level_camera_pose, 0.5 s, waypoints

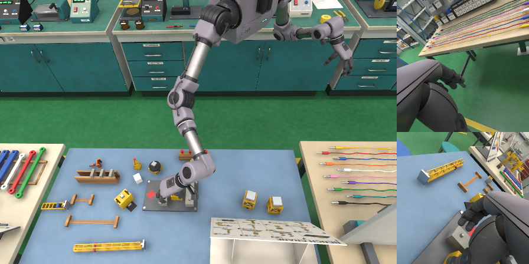R -151 977 414, -1 100 8, -99 0 -17, 52, tips 15 13 124, 23 80 126, 5 80 126, -11 40 63, -27 38 57. L 696 834 1058, 0 100 0, -68 0 73, 96, tips 15 12 123, 26 -105 124, 5 -106 125, -16 -106 122, -40 -102 103. Base. Camera 1802, -3 79 62, 100 4 0
R462744353499600508401500483052t500500500i500500500m500500500r500500500l500500500 L674708514500600500432500573096t500500500i500500500m500500500r500500500l500500500 B500500500

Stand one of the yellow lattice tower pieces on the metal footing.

R510739350498600505429502430053t500499500r500500503l500500501 L674708515
